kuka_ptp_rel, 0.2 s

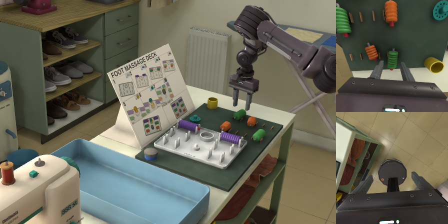R joints 145 4 -134 120 -32 32 -159, 375 -22 136, 0 0 -100, 0 -100 0, 110. L joints -45 127 23 100 -58 20 82, 468 393 71, 0 0 -100, 70 71 -1, 47. Torso joints 747. Base. Camera -1269 884 897, 89 -10 -44, -9 -100 5

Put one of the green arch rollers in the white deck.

L: PTP_REL {A1 -2.74, A2 0.16, A3 0.07, A4 -0.67, A5 2.12, A6 -1.19, A7 0.32}
